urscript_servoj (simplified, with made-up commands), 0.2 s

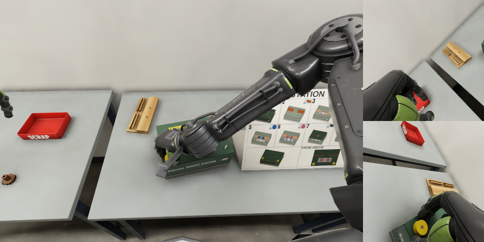R joints 104 26 -129 127 34 -50 94, 386 -29 119, 1 -1 -100, 82 57 0, 34, tips 15 22 124, 23 71 126, 6 71 125, -10 40 65, -22 40 57. L joints 110 82 -90 117 91 -71 17, 434 331 334, 0 1 -100, -94 34 0, 11, tips 15 -29 124, 15 -65 126, 6 -44 74, -10 -40 66, -21 -39 59. Torso joints 462. Base. Camera 99 -14 628, 64 -13 -76, -20 -98 0
right: servoj([1.8123, 0.4502, -2.2462, 2.2157, 0.5879, -0.8722, 1.6347])
right: rq_move(165)
right: set_thumb([0.015, 0.022, 0.124])
right: set_index([0.023, 0.071, 0.126])
right: set_middle([0.006, 0.071, 0.125])
right: set_ring([-0.010, 0.040, 0.065])
right: set_little([-0.022, 0.040, 0.057])
left: servoj([1.9210, 1.4253, -1.5677, 2.0384, 1.5849, -1.2378, 0.2993])
left: rq_move(226)
left: set_thumb([0.015, -0.029, 0.124])
left: set_index([0.015, -0.065, 0.126])
left: set_middle([0.006, -0.044, 0.074])
left: set_ring([-0.010, -0.040, 0.066])
left: set_little([-0.021, -0.039, 0.059])
set_torso([0.462])
set_base([0.000, 0.000, 0.0000])

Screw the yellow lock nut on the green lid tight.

right: servoj([1.9451, 0.4339, -2.4207, 2.1002, 0.6589, -0.3464, 1.2245])
right: rq_move(164)
right: set_little([-0.022, 0.040, 0.059])
left: servoj([1.9207, 1.4265, -1.5678, 2.0359, 1.5862, -1.2378, 0.2958])
left: rq_move(227)
left: set_thumb([0.015, -0.028, 0.124])
left: set_middle([0.006, -0.043, 0.074])
left: set_little([-0.021, -0.039, 0.058])
set_base([0.000, 0.000, -0.0001])
